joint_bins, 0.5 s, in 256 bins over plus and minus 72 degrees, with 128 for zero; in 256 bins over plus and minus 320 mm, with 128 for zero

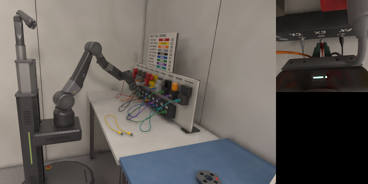R joints -21 39 83 -25 28 40, 699 132 899, 56 0 -83, 0 -100 0, 12. Torso joints 346. Base. Camera 71 -1287 1328, 39 89 -25, 92 -38 7

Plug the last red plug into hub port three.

129 132 120 132 131 123 0 128 128 128 128
